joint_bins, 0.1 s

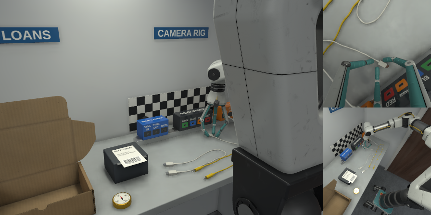R joints 76 50 -103 86 81 -65 18, 602 -359 16, 2 0 -100, 94 35 2, 28, tips 0 -18 200, 24 13 199, -13 8 200. Torso joints 467. Base. Camera -178 280 481, 85 -41 -33, -43 -90 1

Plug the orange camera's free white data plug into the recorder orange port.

128 128 128 127 128 128 118 40 128 128 128 128 128 128 128 128 128 128 128 128 128
